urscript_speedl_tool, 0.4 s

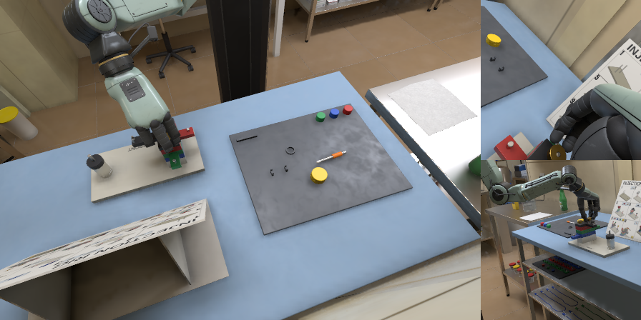R -199 469 365, 0 100 0, 55 0 -83, 28, tips 19 32 149, 31 80 150, 8 80 149, -13 49 80. Base. Camera 600, -4 85 53, 100 4 0

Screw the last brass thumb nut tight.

speedl(in_tool([-0.001, 0.001, -0.001, 0.01, -0.01, -1.60]), a=5)
rq_move(192)
set_thumb([0.000, 0.000, 0.000])
set_index([0.000, 0.000, 0.000])
set_middle([0.000, 0.000, 0.000])
set_ring([0.000, 0.000, 0.000])
set_base([0.000, 0.000, 0.000])
